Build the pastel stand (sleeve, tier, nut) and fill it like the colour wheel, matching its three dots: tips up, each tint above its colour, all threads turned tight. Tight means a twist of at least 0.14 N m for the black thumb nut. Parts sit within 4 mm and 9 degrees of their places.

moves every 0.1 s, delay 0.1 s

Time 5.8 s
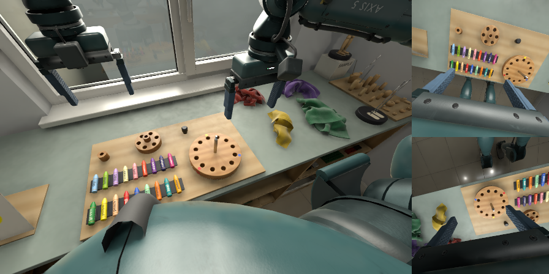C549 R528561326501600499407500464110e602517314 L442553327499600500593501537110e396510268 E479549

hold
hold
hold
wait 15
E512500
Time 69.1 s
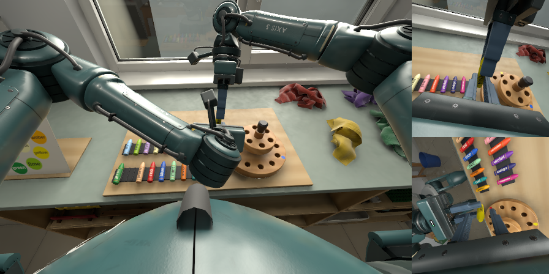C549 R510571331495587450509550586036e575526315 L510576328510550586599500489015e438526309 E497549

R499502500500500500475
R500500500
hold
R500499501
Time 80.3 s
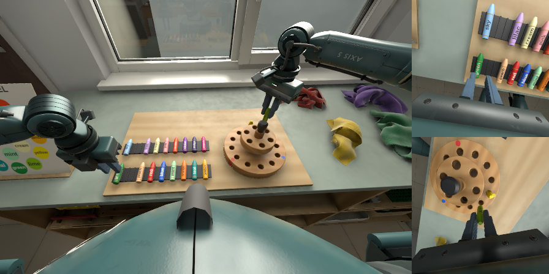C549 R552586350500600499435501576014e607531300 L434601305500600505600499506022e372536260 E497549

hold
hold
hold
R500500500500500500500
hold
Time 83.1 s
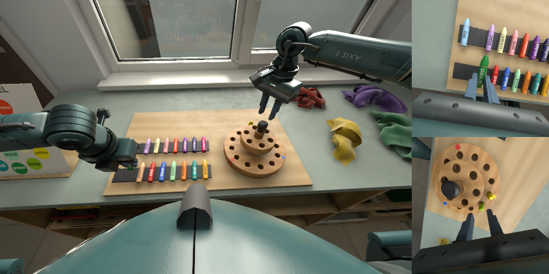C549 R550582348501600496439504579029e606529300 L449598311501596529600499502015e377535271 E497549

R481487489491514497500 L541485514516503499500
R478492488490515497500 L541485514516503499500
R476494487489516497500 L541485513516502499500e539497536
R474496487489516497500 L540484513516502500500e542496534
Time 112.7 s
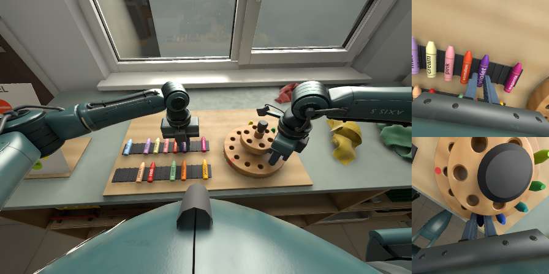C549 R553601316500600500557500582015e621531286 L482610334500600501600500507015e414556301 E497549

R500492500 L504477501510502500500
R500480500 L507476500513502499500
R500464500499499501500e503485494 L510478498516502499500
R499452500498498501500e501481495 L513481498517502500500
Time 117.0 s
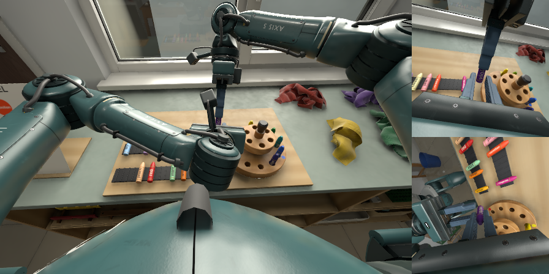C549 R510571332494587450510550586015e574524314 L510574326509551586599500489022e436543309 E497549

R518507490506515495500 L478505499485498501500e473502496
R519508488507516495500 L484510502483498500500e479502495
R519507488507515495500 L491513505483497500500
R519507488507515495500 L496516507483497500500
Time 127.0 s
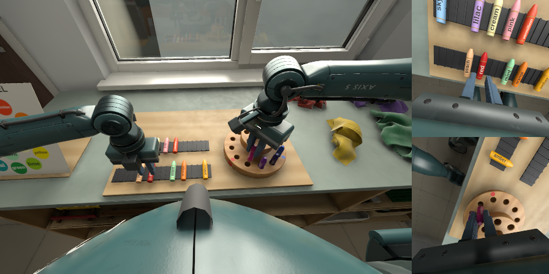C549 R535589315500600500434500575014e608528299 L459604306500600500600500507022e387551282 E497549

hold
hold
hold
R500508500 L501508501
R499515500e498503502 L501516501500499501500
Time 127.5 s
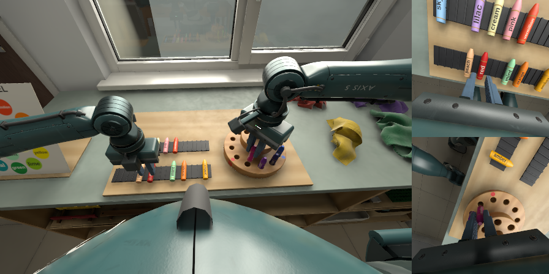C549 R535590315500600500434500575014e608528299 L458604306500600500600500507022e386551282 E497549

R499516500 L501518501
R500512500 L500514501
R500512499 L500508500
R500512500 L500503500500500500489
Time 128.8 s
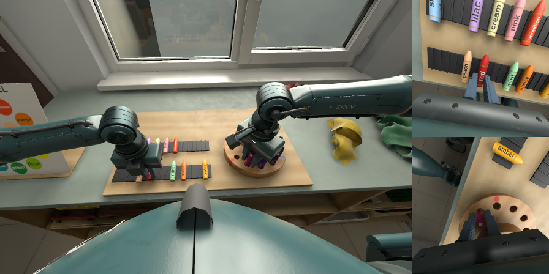C549 R534601315500600499434500575024e607533300 L459608306499600504600500507015e387553282 E497549

R498473502496507499500 L522478512516503499500
R494470504494510498500 L527482514517503500500e520494521
R491475507491513497500 L529484515517503500500e524494523
R489482509490514497500 L529484514517503499500
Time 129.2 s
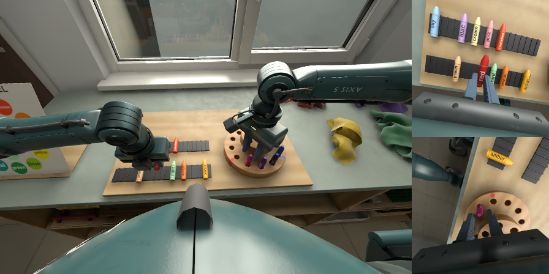C549 R533591315501600494442506581029e605528301 L467598311500596526600499503015e392551288 E497549

R488486511490515497500 L528484514517502499500
R487486511490516497500 L529483514518502500500
R486486511490516497500 L529482514518503500500
R486486512490515497500 L529482514517503499500
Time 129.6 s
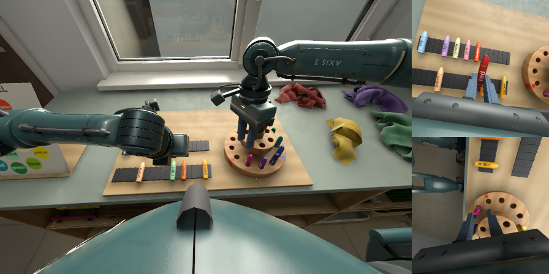C549 R528583320503598478462521590029e597526306 L480591317502586550600498499015e404549297 E497549

R486486512490515497500 L529483514517503499500
R486486511490515497500 L529482514517503500500e530492514
R486486511490515497500 L529482513517503500500e529489513
R485487512490515497500 L529482513517503499500
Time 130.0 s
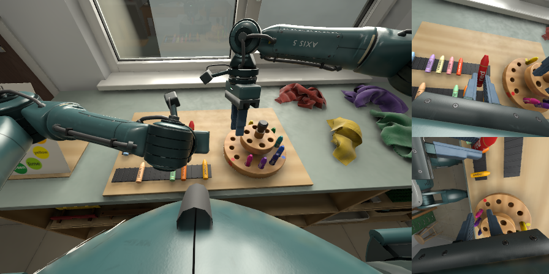C549 R522577325501593464485536592029e588524310 L493584324505571570600499494015e417547304 E497549

R484488511491515497500 L529484512516502499500
R483488510492514498500 L528485509514502500500
R485493507495508499500 L523491504509502500500
R486498503e487498503 L515497501
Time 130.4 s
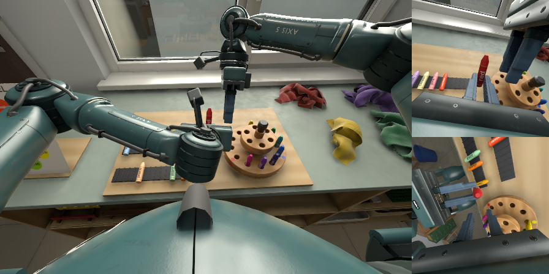C549 R514571330495587451508550586029e578524314 L506576329508551586599501490015e432544309 E497549

R489500501e488496503 L509500499
R493499501500500500500 L507500499
R496500501
R498500501 L502501500
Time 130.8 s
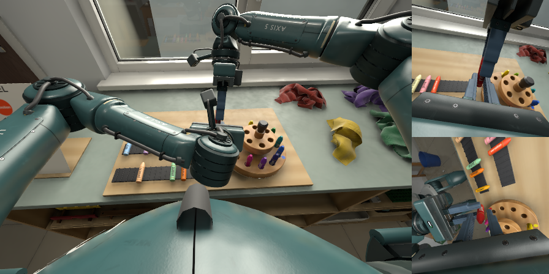C549 R510571331495586450509550586029e574523314 L510576329509550586599500489015e435544309 E497549

hold
L500500500
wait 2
R500500500500500500482
R500499500
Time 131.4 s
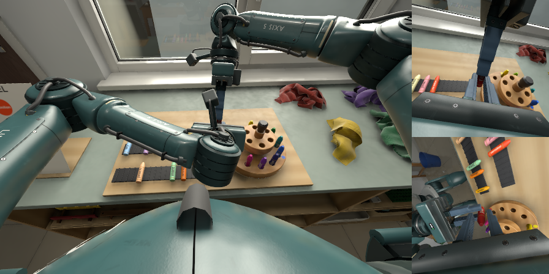C549 R510571331495587450509550586029e574523314 L511576329509550586599500489015e435544309 E497549

hold
hold
R500499500500500500494
hold
hold
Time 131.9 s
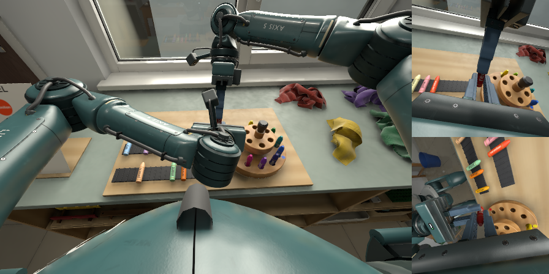C549 R510571331495587450509550586015e574523314 L511575329509550586599500489015e435544309 E497549

L500501500499500500510
L500501500499500500507
R500500500
hold
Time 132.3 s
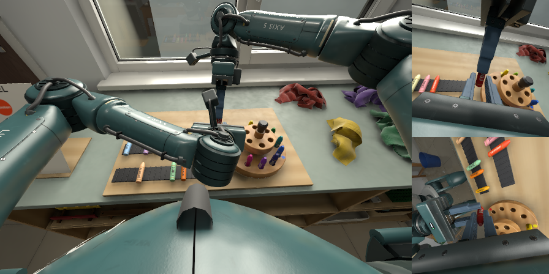C549 R510571331495587450509550586015e574523314 L511576329509550586599500489022e435544309 E497549

R500500502 L500498497
R501499505 L499495491
R503501503502499500500 L491495490496499500500
R508506497506496500500 L477499493489498500500e478494497
R511509492510495500500 L470506499483497501500e465487496
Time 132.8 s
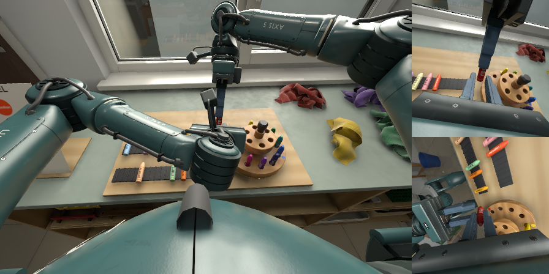C549 R511571332495588452508548587015e576523314 L508574325508554584600500490022e431543309 E497549

R512510491511494501500 L472511503481497501500e467491493
R513509492511494501500 L477515505481497500500e470500492
R513509492510494500500 L478519507481497500500
R512510491510495500500 L478520508481497501500
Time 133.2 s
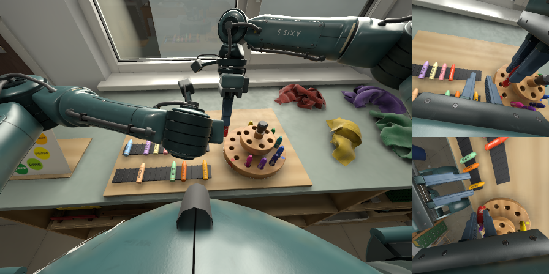C549 R515575329498594465500535594015e583522312 L497579326505573568600498494022e421542306 E497549

R512509492510495501500 L478518508481497500500
R512509492510494500500 L478518507481497500500
R512509492510494500500 L478518507482497501500
R511509492511494500500 L478518507482498501500
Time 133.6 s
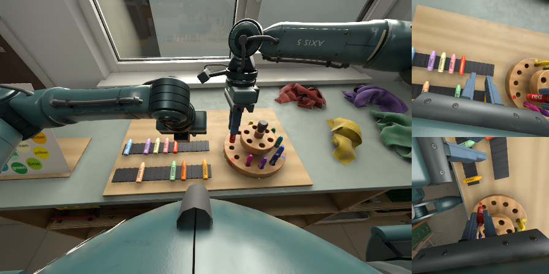C549 R521580325500598481491519598015e593521307 L487588330502591542600498500022e410546301 E497549

R511510493511494501500 L479517507481498500500
R509512494509495501500 L480518506481497500500
R507516496507496500500 L482520505482497500500
R504517497505497500500 L486521503484497501500
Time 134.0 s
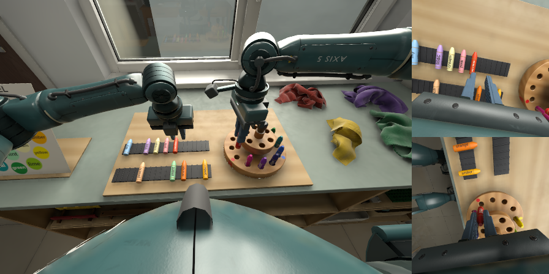C549 R525584322500600494483505598015e598522305 L479595332501598519600499504022e406548299 E497549

R501513499503498500500 L492522501488498501500e502506500
R501508500 L497517500493499500500
L499509500
hold
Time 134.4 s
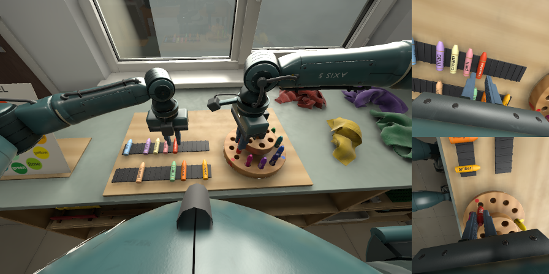C549 R527589321500600500480500598015e599524304 L474604333500600500600500507022e407551299 E497549

hold
R500500500
hold
hold
R499507500 L499508501
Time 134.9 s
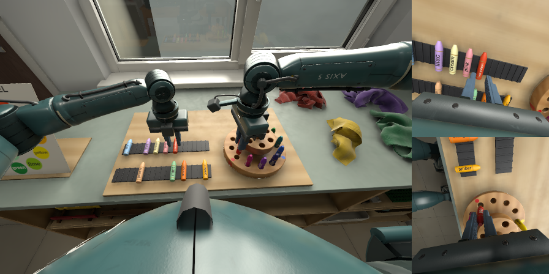C549 R527589321500600500480500598014e599524304 L474604333500600500600500507022e407551299 E497549

R499514500 L499515501
R499515500 L499518501
R499512500e497502502 L500514500
R500512500 L501509499
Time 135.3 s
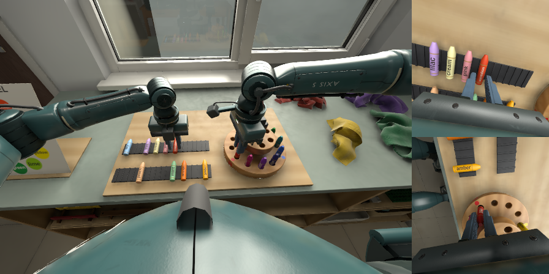C549 R526595321500600499480501598014e598526305 L474611333500600500600500507022e407554298 E497549

R500512500 L500503500500500500489
R500514500 L500501501
R499512500
R500507500
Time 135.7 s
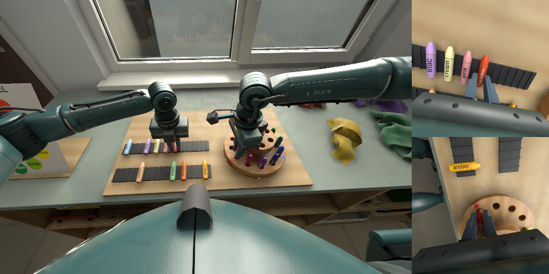C549 R526601321500600499480501598014e598528306 L474611333500600500600500507015e407555298 E497549

hold
L500500500500500500494
L500500500500500500504
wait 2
R500501500500500500510 L501490500503500500500
R500500500500500500507 L502479501507501500500
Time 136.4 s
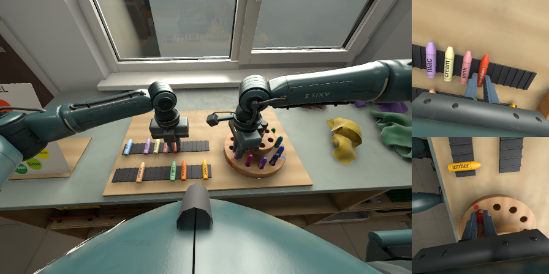C549 R526601321500600500480500598014e598529306 L474611333500600500600500507015e407555298 E497549

R500493500 L506474501512502500500
R500485500499501500507 L512476499515502500500
R499476500497502500500 L517479498518502500500
R497470502495503500500 L520481498519503500500
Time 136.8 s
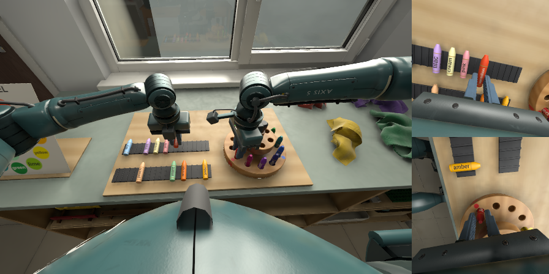C549 R526597321500600498481502598029e598526305 L478601334500598520600499504015e406550299 E497549

R495472504492505499500 L521482497519503500500
R494478506488506499500 L521481497519503499500e511491507
R492481507486507499500 L521481497519503499500
R490482508486508500500 L522482497519503500500
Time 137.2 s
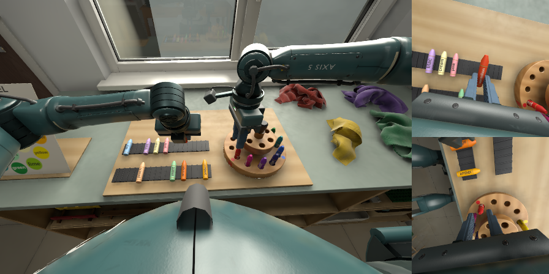C549 R524587323500599487488513598029e595524307 L486593333502590544600498500015e410548301 E497549

R489482509486507500500 L522482496519503500500
R490482509486507500500 L521480496519503499500
R489482509487508499500 L521480497519503499500
R489483509487507499500 L521480497519503500500
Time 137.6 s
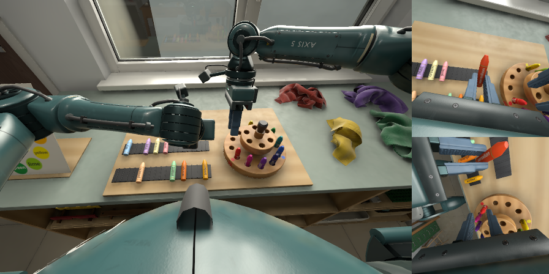C549 R519578327498593464500536593029e586523311 L496584331505571570600498494015e420545305 E497549

R487485508488506499500 L522481496519503500500
R485487507491506500500 L522483496517503500500e528492507
R486493505495503500500 L519489496511502500500e525494505
R489498503498501500500 L515496497e518499503
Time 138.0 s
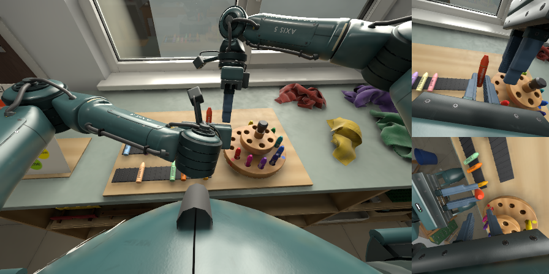C549 R513571330494587451509550586029e577524314 L506576329509551585599500489015e431543309 E497549

R492500501 L511499499e514500501
R494500500 L508500499
L505500499
hold
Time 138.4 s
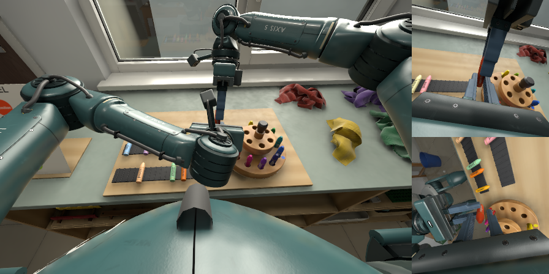C549 R510571331495586450509550586029e574524314 L510576328509550586599500489015e435543309 E497549

R500500501
hold
hold
hold
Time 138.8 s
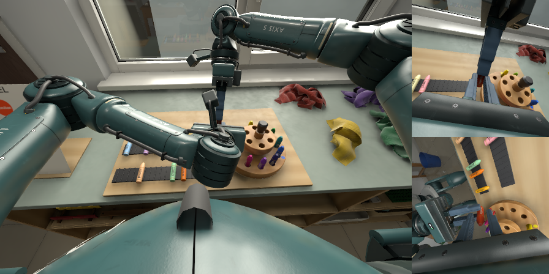C549 R510571331494586450509550586029e574524314 L511576328509550586599500489015e435543309 E497549

R500499500500500500482
hold
hold
hold
R500500500500500500494
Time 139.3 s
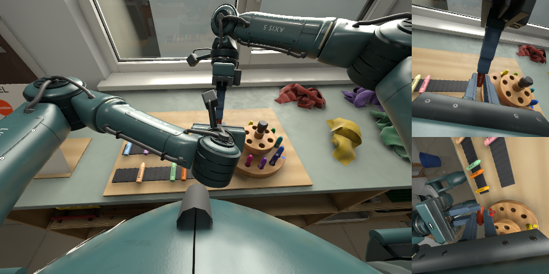C549 R510571331494586450509550586015e574524314 L511576328509550586599500489015e435543309 E497549

hold
hold
L500500500500500500510
L500500500500500500507
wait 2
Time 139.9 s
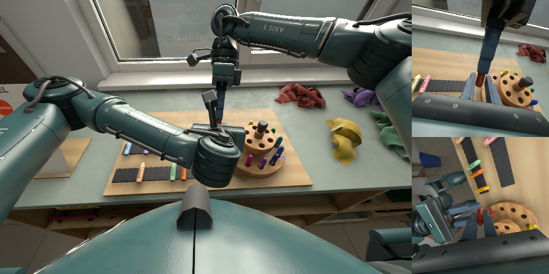C549 R510571331494586450509550586014e574524314 L511576328509550586599500489022e435543309 E497549

R500499502 L500499497
R500499505 L499495492
R503501505503500500500 L495498488496499500500
R507506501507500499500 L489508488488498500500e491502499
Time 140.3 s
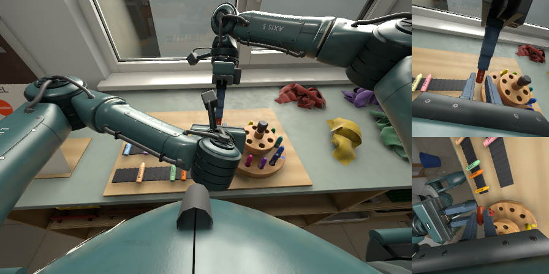C549 R510571332494587451509549587014e574524314 L510575325509552585599500490022e436543309 E497549

R509509499510500499500e516494495 L484516490483497501500e485495499
R510510499510500499500e517493494 L482517489481497501500e482486498
R510509499511500499500 L482516489481497500500e480488497
R510509498511500499500 L483516489481497500500e479499496
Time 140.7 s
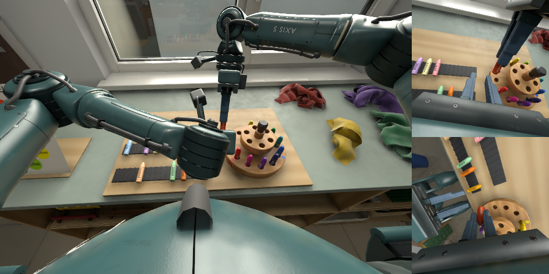C549 R514575332496593463510537592014e579522313 L503581321505570571600499494022e430541309 E497549

R510509498510500498500 L483516489481497500500
R510510499510501498500 L482517489481497501500
R510510499511500499500 L482517488481497501500
R510509499511500499500 L483515488481497500500
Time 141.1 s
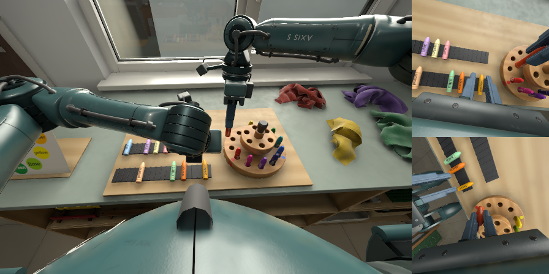C549 R518579331498598478511522597014e586520310 L496588317502587549600498499022e422542306 E497549

R509509499511500499500 L483515488481497500500
R507510499510500499500 L483515489481497501500
R506513500509500499500 L484515489481498501500
R506516500506500499500 L486517489482498500500
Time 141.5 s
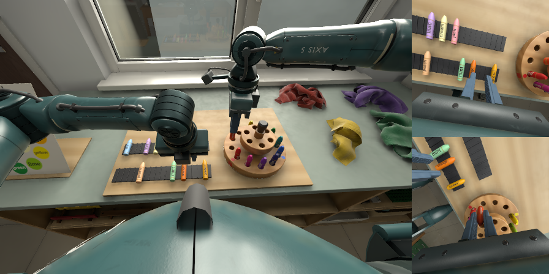C549 R522583331499600494510506599014e592519307 L488594311500597522600499504022e414547303 E497549

R504516499504500499500 L489519491484497500500
R502512500 L493521494488498501500
R500507500501500500500 L497518497493499501500e498506498
R500503500 L499509499
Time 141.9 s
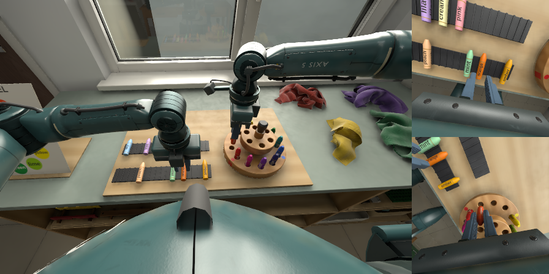C549 R524589331500600500510500599014e594521307 L484604308500600501600500507022e409553300 E497549

hold
L500499500500500500500
hold
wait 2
R500507500 L500508500
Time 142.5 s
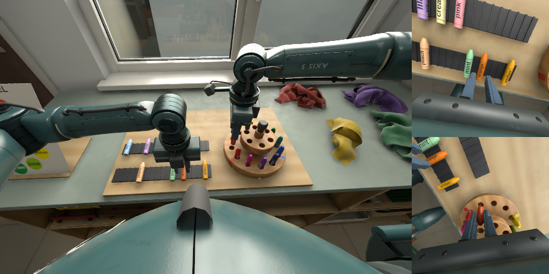C549 R524589331500600500510500599014e594522307 L484604308500600500600500507022e409553300 E497549

R500514500 L501516500500499500500
R500515500 L501518500
R499513500 L500514500
R499512500 L500508500
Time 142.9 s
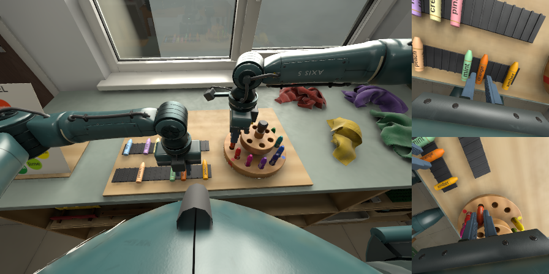C549 R524594331500600500510500599014e594524307 L484609308499600500600501508022e410556299 E497549

R500512500e499502501 L500504500500500500489
R501513500 L500501500
R500511500
R500507500 L500500500500500500494
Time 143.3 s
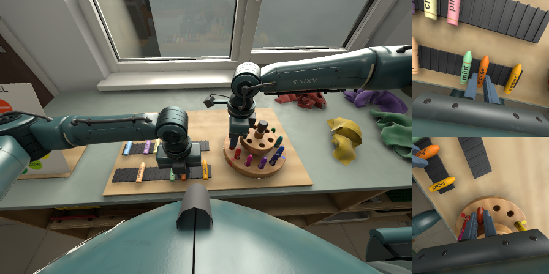C549 R524600331500600500510500599014e593526308 L484611308499600500600501508015e409557299 E497549

hold
hold
R500501500500500500510 L500490501503501500500
R500500500500500500507 L501479502507501500500
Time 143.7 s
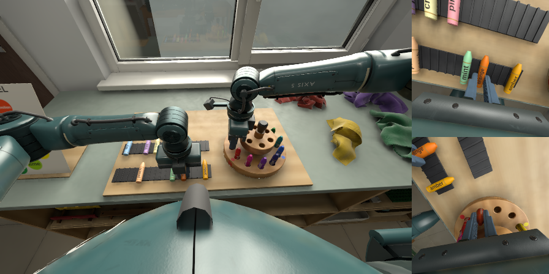C549 R524601331500600500510500599014e593526308 L484611308499600500600501508015e409556299 E497549

R500495500 L505474506512502499500
R500487500499500501500 L509476510516503499500
R499477500498500501500 L512479513518503500500
R499471500496500500508 L513481514519502500500
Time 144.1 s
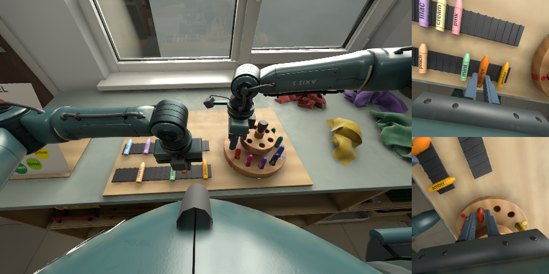C549 R523598331500600499510501599021e593525308 L486602310501599516600499505015e410552300 E497549

R497473500492500500500 L514482515519503500500
R495477499489500501500 L514482515519503500500
R493480499487500501500 L514481515519503499500e514486507
R492481499486500502500 L514481514519503499500
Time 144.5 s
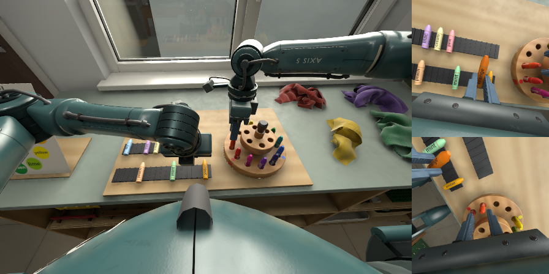C549 R522587331499599488511512599029e592522308 L492594317502590543600498500015e417547304 E497549

R492481499485500502500 L514480515519503500500
R492481499485500502500 L515480514519503500500
R492481499485500502500 L515480514520503499500
R491481500486500501500 L515480514520503499500
